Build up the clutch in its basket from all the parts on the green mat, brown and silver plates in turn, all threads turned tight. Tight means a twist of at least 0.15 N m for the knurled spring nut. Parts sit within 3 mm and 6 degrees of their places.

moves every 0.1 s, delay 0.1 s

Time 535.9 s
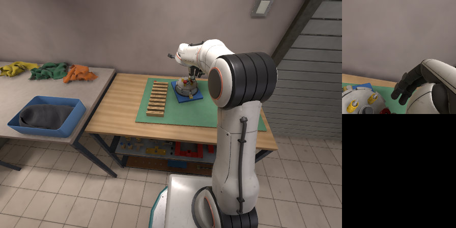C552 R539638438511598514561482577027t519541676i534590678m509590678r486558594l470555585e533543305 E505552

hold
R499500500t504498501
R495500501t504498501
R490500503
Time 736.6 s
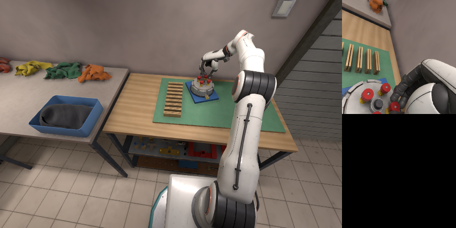C552 R559641447499600502422498563015t521545677i533582678m509580677r486558584l470557576e562569329 E505552

R499498499500506500500l500501497
R499498499500511500500r500502498l500501498
R500498500500516500500
R500498500500520500500
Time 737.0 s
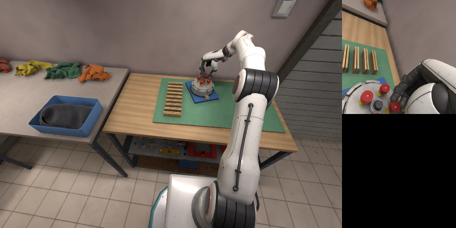C552 R559641446499600501431498572014t519546676i533582678m508580677r486559580l469559573e560563325 E505552

R500498499501521500500t505520494r499502499
R500498499501520499500
R500498500501520499500
R499498500501518499500t509520494m500491496
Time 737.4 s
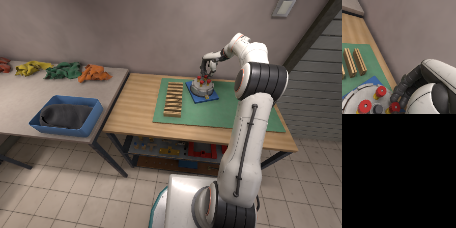C552 R559641447499600502455498589013t516546676i534581677m508580677r485561580l469559572e556554319 E505552

R500498500501514499500
R500498500500509499500t512520494
hold
hold
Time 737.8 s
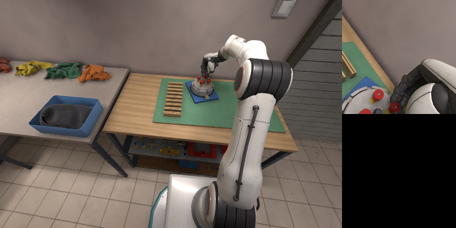C552 R559641447500600502471498596013t515546676i534581677m508580677r485561580l469559572e554552316 E505552

R499498499501501500500t513521494i498492497
hold
hold
hold
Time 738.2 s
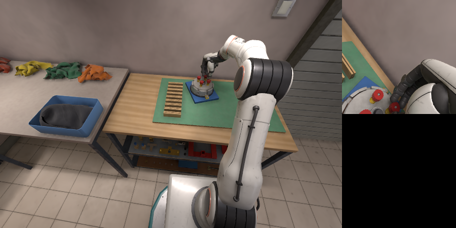C552 R559641447500600503472497596013t516546676i534581677m508580677r485561580l469559572e554551316 E505552

R500498500500505500500t514529490i497487495m499487494
R500498500500510500500t514532489i497486495m499486494
R499498499500515500500t515533488i497486494
R499498499500519500500i497485494
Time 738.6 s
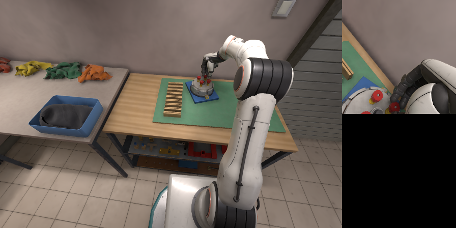C552 R559641447500600502481498598012t516547676i534581677m508579677r485561580l469559572e552550314 E505552

R499498500500520499500
R499498500500520499500
R499498500500521499500t516532488
R499498500500520499500
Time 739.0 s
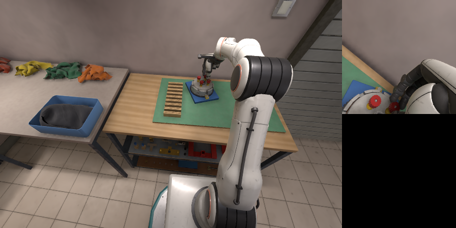C552 R559641447500600502506498600011t517547676i535581677m508579677r485561580l469559572e550548313 E505552

R499498500500517499500
R499498500500513499500
hold
Rt517532488
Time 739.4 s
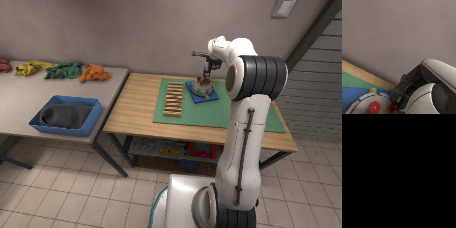C552 R559641447501600502531498595011t517547676i535581677m508579677r485561580l469559572e546548313 E505552

hold
Rt518532488i495484494
R499498500501502500500
R499498500501506500500
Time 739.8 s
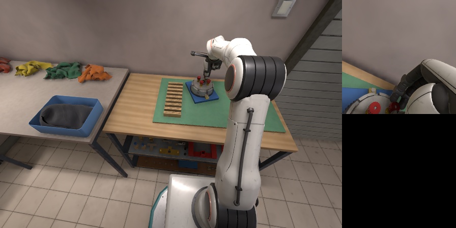C552 R559641446501600502532497595012t519547676i534582678m508579677r485561580l469559572e546548313 E505552

R499498500500510500500
R499498501500515500500
R499499501500519499500
R498498500500520499500
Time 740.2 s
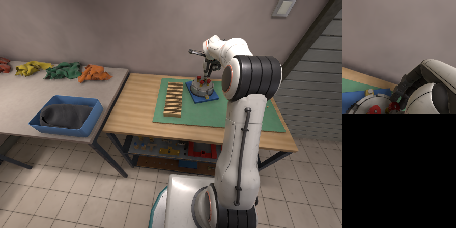C552 R559641446501600502547498588012t520547676i533582678m508578677r485561580l469559572e545548313 E505552

R499498500500521499500
R499499501500521499500
R499499501500520500500
R499499500500517500500t509532488i497483493
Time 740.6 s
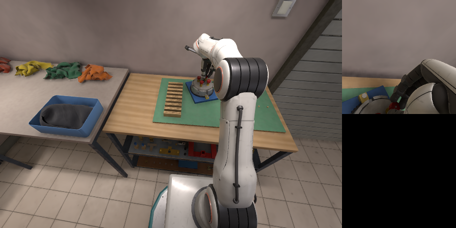C552 R559641447502600502571497570012t526547676i533581678m507579678r485561580l469559572e541551317 E505552

R500499499499512499500t501528489m500486492
R500499498499507499500t489521492i498488495m501486493
hold
hold
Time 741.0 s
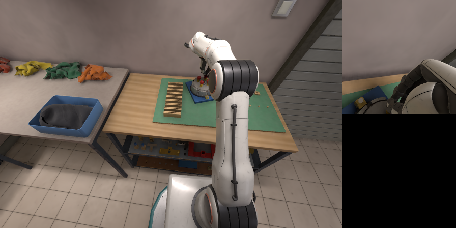C552 R559640447503600502581497559000t538564671i533578677m509579678r485561580l469559572e539555320 E505552

Rt488514494i497487495m499484492
Rt491514495m499485493
Rt490506498i499492497m499491495r500499502l501499502
Rt490491504i500502500m500501499r500497509l501499505
Rt489481506i501509501m500509500r500498507l502496508
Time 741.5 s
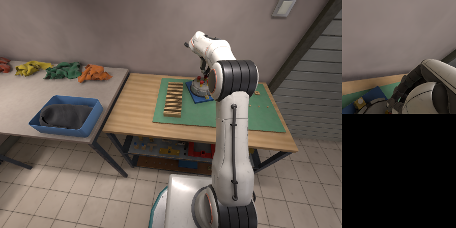C552 R559640447503600502581497559000t538564671i533580677m508580677r486559583l469558575e539555320 E505552

Rt487478506i501509501m501510500r500498510l501498509
Rt484476506m501509501r500499507l500499506
Rt484484502m500503500r500499504l500500503
Rt493497500m500499500r500500502l500500501
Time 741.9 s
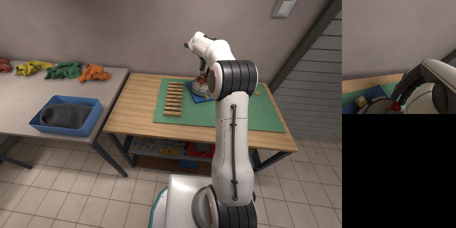C552 R559641446503600501581497559029t520539678i534588678m509590678r486557593l469556584e539555321 E505552

Rt500504499
Rt504506499
hold
hold
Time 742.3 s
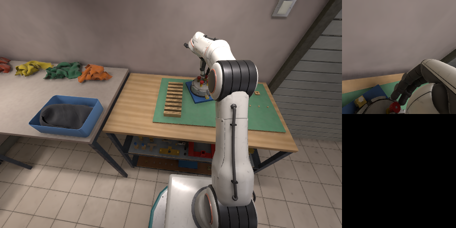C552 R559641446503600501581497559024t521543677i534588678m509589678r486557594l469556584e539555321 E505552

R500496499
R500494499500499500500
R500491498500497500500
R499490496500495500500
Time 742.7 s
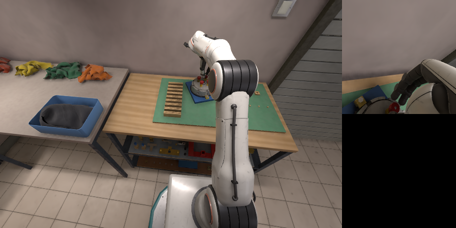C552 R558640446503600501580497560023t521544677i534588678m509589678r486557594l469556584e539555320 E505552

R497489493500488500500
R495491490500480501500
R493493486500472501500
R492497483500467501500
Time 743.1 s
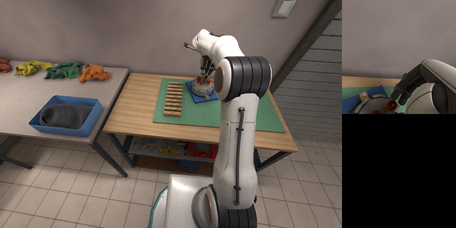C552 R556636443502600501559498580023t521544676i534588678m509589678r486557594l469556584e541546311 E505552

R492498484501468501500
R494498487501474501500
R495499488500477501500
R495499489500478502500
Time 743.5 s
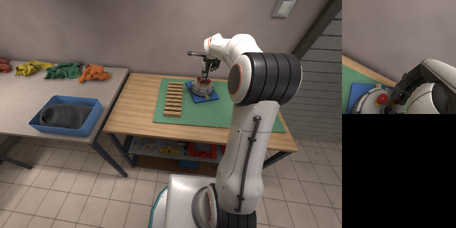C552 R553635437502600502520498598023t521544676i534588678m509589678r486557594l469556584e545541303 E505552

R495499489500479502500
R495499489500479501500
R495499491500481501500
R496498493500485501500
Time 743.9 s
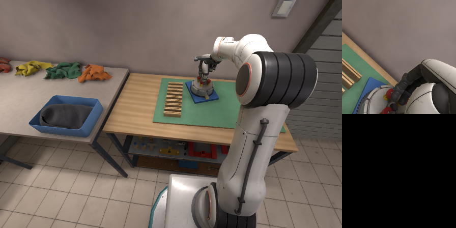C552 R551635433502600502492498600023t521544676i534588678m509589678r486557594l469556584e547540301 E505552

R498499495500490502500
R500499497
hold
hold
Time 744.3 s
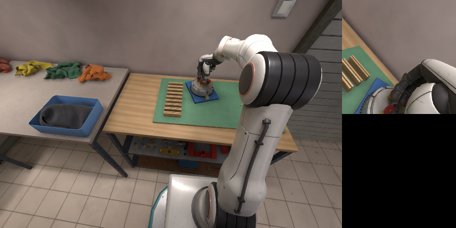C552 R550635432500600502481498598023t521544676i534588678m509589678r486557594l469556584e548540301 E505552

R500502499
R500505499
R501509498
R501511498
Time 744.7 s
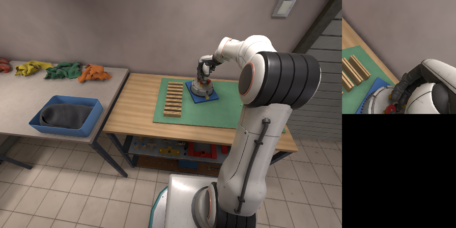C552 R550637432500600502481498598023t521544676i534588678m509589678r486557594l469556584e548540301 E505552

R501509499
R501506499501501500500
R501503499
hold
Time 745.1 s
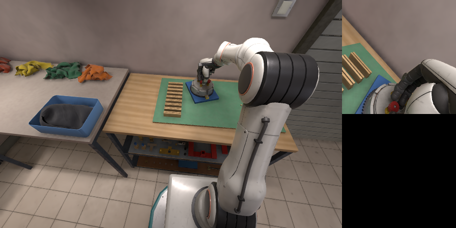C552 R550641431500600503482497598024t521544677i534588678m509589678r486557594l469556584e549540302 E505552

hold
Rt500499500i500497500m500498500
Ri500495500m500495500
Ri500495500
Ri500494500m500495500
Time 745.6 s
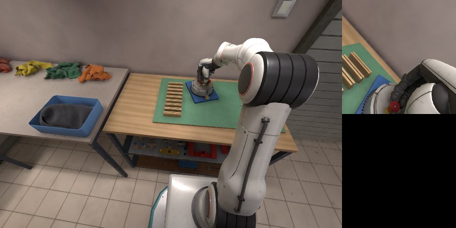C552 R550641431500600503482497598021t521543677i534585678m509584678r486557594l469556584e549540302 E505552

Ri499499500m500495500
Rm500495500
Rt500501500m500495500
Rt501507499i500494499m499498499r500500499
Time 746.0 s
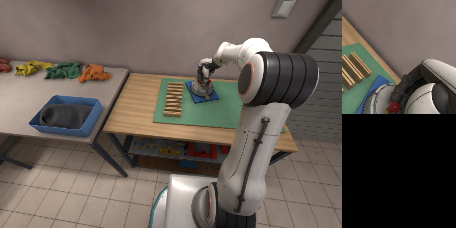C552 R550641431500600503482497598019t521542677i533584679m509580678r486557594l469556584e549540302 E505552

Rt501513497i499491497m499496497r500500496l501501496
Rt501515496i499490497m499495496
Rr500500496l501501496
Rt501514496i498490497m500495498r500500496l501501497
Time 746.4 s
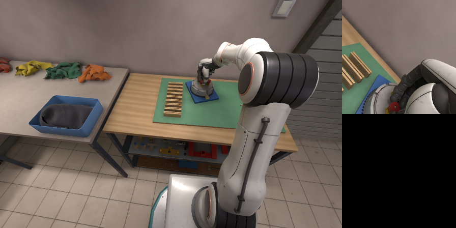C552 R550641431500600503482497598015t521545676i534582678m508579677r486557590l470557581e549540302 E505552

Rr500501496l501501497
Rt502515496m500495498r500501496l500501497
Rr500501496l500501497
hold
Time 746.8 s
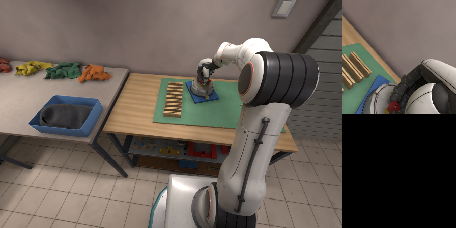C552 R550641431500600503482497598014t521545676i534582678m509579677r486558585l470558577e549540302 E505552

R500499499500504500500t502516496i498489497m500494498r500501496l500501497
R500499499500509500500l500501497
R500499499500513500500t502518495i497489496r500501497
R500500499500516500500t503520494i497488495m499492496r499502498
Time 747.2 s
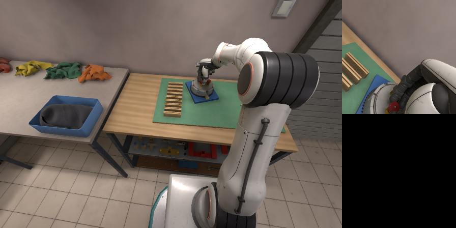C552 R550641431500600503491497600014t520545676i535581679m509579678r486559581l469559573e548540301 E505552

R500500499500518499500
R500499498500518499500t504520494r499502499
R500499499500518499500i497489496m500493497
R500499499500519499500
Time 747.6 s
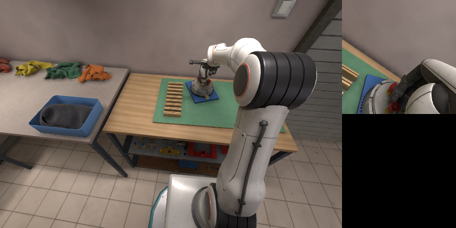C552 R550641431500600503521497598014t520545676i534581678m508579677r485561579l469560572e544539300 E505552

R500499499500518499500
R500499499500513499500
R501499499500508499500
Rt508519495m499491496
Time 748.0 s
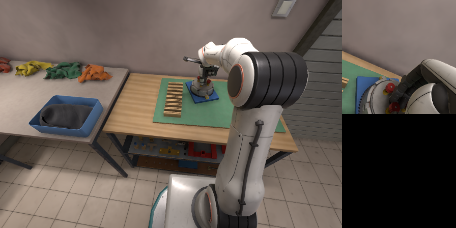C552 R550641431501600503540497592014t517546676i534581678m509580678r485561579l469560572e542539300 E505552

hold
hold
R501499499500505500500t510523493i497487496m500489495
R501499499500510500500t511530490i497483494m500486493
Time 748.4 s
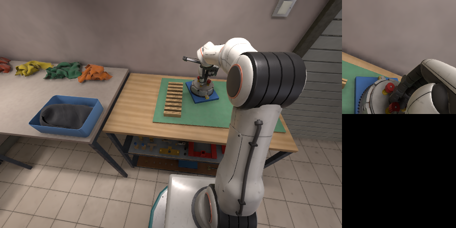C552 R550641431501600503543497590013t517546676i534581678m508579678r485561579l469560572e542539301 E505552

R500499499500514500500t511531489m499486493
R500499499500518500500i496483493
R500499499499520500500t513531489m499485493
R500499499499521500500m500486493
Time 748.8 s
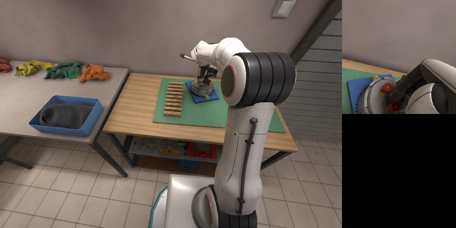C552 R550641431501600503564497577011t514547675i535579678m508579677r485561579l469560572e539541304 E505552

R500498499500521500500t516530489
R500499499500519499500
R499498499499516499500t518530489i495483493
R499498500499512500500
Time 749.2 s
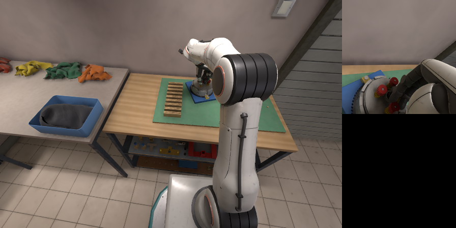C552 R550641431502600503581497558010t513548675i535580678m509578677r485561579l469560572e537544307 E505552

R499499500499507500500t520530489i495482492
hold
Rt521531489
hold
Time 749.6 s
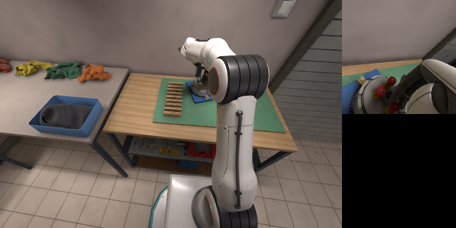C552 R550641431503600501586497552011t514547675i535580678m509579677r485561579l469560572e536546310 E505552

Rt516523493i496486495m499490495
Rt506508498i498495498m500496498
Rt499500500i500501500m500501500
Rt500499500i500501500
Rt501498500i500502500m500501500
Rt501498500i500502500m500502500
R500499499t503496500i500506500m500506500r500499502l500499502
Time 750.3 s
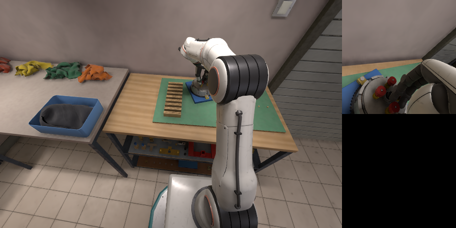C552 R550641431503600501586497551016t513545675i536583678m509581678r485561579l469560572e535546311 E505552

Rt505497501i499507500m500508500l500500504
Rt506499501i499504500m500508500r500497508l501497507
Rt505502501i499501500m500508501r500498506l501498504
Rm500507502l501498506
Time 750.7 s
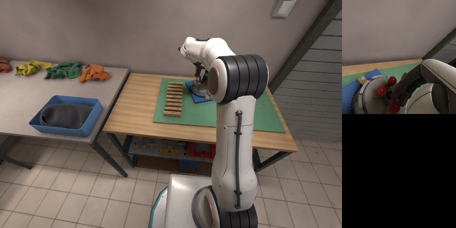C552 R550641431503600501586497551025t518542676i535589678m509587676r486558585l469557578e535546311 E505552

Ri499500500r500500503l501499505
Rt501501500m500506502r500500503l501498504
Rr500500503l501500502
Rt501500500m500506503r500500503l501500501
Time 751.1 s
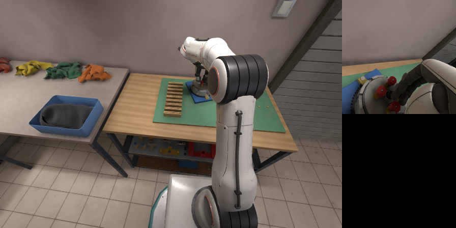C552 R550641431503600501586497551023t521544677i534589678m509588677r486558590l470555584e536546311 E505552

Rr500500503
R502498499l500500501
R502495499m501506503
R503492501500497501500
R504489503500493501500
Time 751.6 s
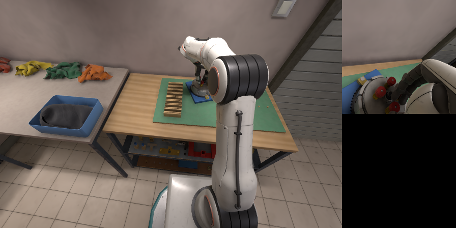C552 R550639431503600501586497552025t521544677i534589678m509592679r486558593l469555585e536546310 E505552

R507489507501486500500
R509491512501479500500m500498499
R510495516500472500500m499495498
R512497518500468501500
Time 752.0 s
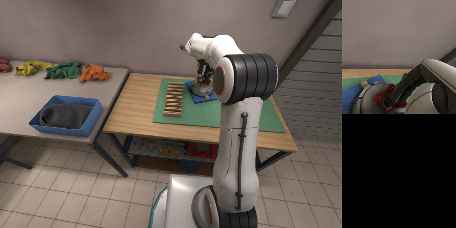C552 R552636435502600502574497568026t521544677i534589678m510593680r486558593l469555585e538544308 E505552

R512498517501470501500
R511498515502474501500
R510498514502477501500
R509498511502481501500
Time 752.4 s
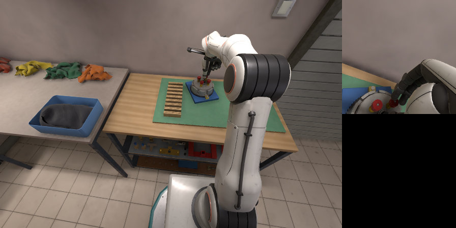C552 R557636443501600501533498594023t521544677i534589678m509589678r486558593l469555585e546545310 E505552

R506498508502486501500
R503498504502492501500
hold
hold
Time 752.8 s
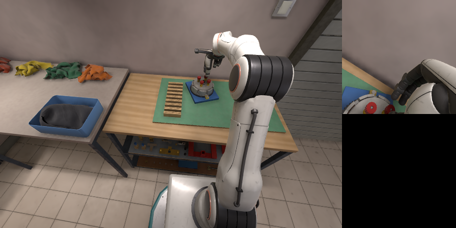C552 R559635447501600503515497599023t521544677i534589678m509589678r486558593l469555585e548546311 E505552

hold
R500502499
R500505499
R500509499
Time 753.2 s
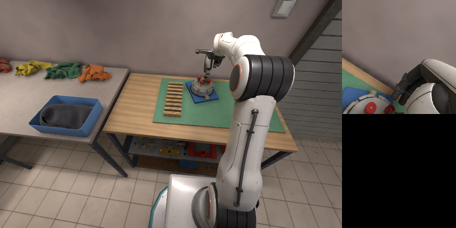C552 R559636447500600503516497599023t521544677i534589678m509589678r486558593l469555585e548547311 E505552

R501510499500500499500
R501509499
R500506499
R500503499
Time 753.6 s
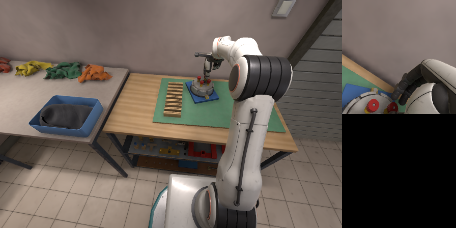C552 R559640447501600503516497599024t521544677i534589678m509589678r486558593l469555585e548547312 E505552

hold
Rt500501500
hold
Ri500497500m500497500
Ri500495500m500494500
Ri500494500
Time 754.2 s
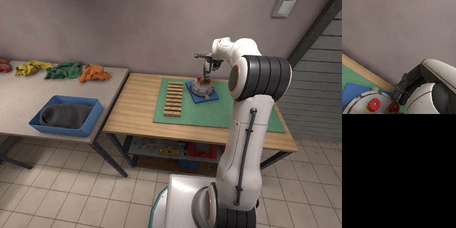C552 R559641447501600503516497599023t521544677i534588678m509588678r486558593l469555585e548547312 E505552

Ri500494500m500494500
Ri500499500m500494500
Rt500501500m500494500
Rt500502499i500497499m500499499
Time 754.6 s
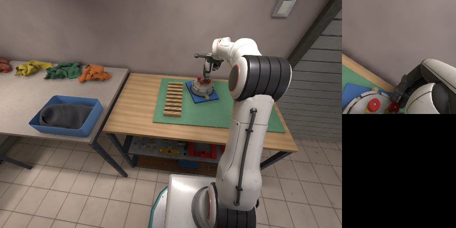C552 R559641447501600503516497599018t521543677i534583679m509581679r486558593l469555585e548547312 E505552

Rt501510497i499493498m500497497r500500499l501500498
Rt501516496i498491498m500494497r500500496l501501496
Rt501516496i498491497m500493497r500500496
Rr500500496l501501496
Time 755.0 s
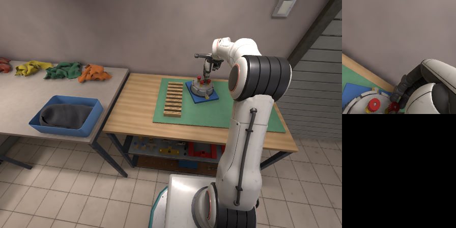C552 R559641447501600503516497599015t521545676i534582679m509579678r486558590l470556581e548547312 E505552

Rr500500496l501501497
Rr500501496l501501497
Rt502516496i498491497r500501496l500501497
Rr500501496l500501497
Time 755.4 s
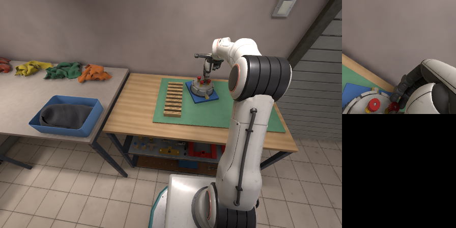C552 R559641447501600503516497599014t521545677i534582678m509579678r486558585l470558577e548547312 E505552

R500499499500501500500t502517495m499493497r500501496l500501497
R500499499500504500500i498490497r500501496l500501497
R500499499500509500500r499501497l500501497
R500499499500514500500t503518495r499502498
